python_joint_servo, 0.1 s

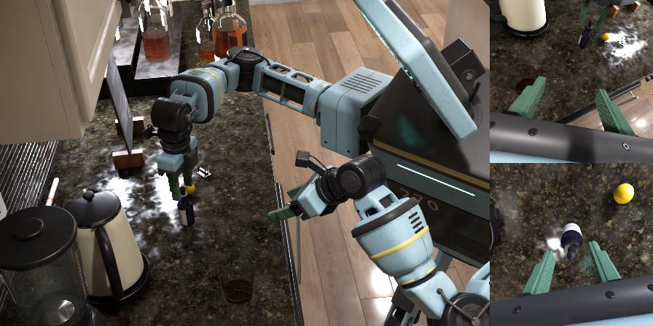R joints 25 97 8 106 -82 96 88, 390 -524 109, 0 -1 -100, -94 -33 1, 50. L joints 92 -9 -54 107 -123 83 16, 375 -217 204, 14 -78 -62, -98 -18 1, 72. Torso joints 421. Camera 1148 447 1039, -58 -57 -58, -67 74 -7
right.servo_j([0.430, 1.692, 0.140, 1.851, -1.429, 1.670, 1.532])
right.gripper.move(0.050)
left.servo_j([1.603, -0.157, -0.937, 1.863, -2.150, 1.454, 0.286])
left.gripper.move(0.072)
torso.move(0.421)

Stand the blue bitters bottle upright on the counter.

right.servo_j([0.633, 1.587, 0.112, 1.927, -1.528, 1.820, 1.589])
left.servo_j([1.604, -0.158, -0.937, 1.861, -2.151, 1.454, 0.286])
